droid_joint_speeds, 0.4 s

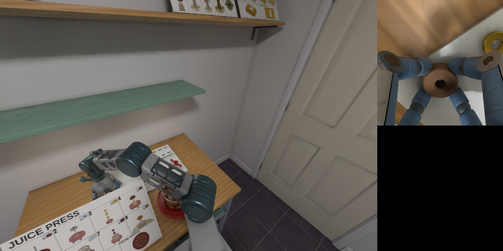R joints 22 -61 58 63 0 59 119, 610 252 32, 0 0 -100, 17 -99 0, 39, tips 0 -28 157, 29 0 158, 0 30 157, -29 0 157. Torso joints 589. Base. Camera 14 114 780, 69 -46 -55, -55 -83 0

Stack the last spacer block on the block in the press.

[0.32, -0.28, -0.37, 0.32, -0.02, 0.05, 0.04, 0.85, 0.000, 0.002, -0.001, -0.005, 0.000, -0.005, 0.000, -0.003, -0.003, 0.003, 0.000, -0.002, 0.000, 0.000, 0.000, 0.000]
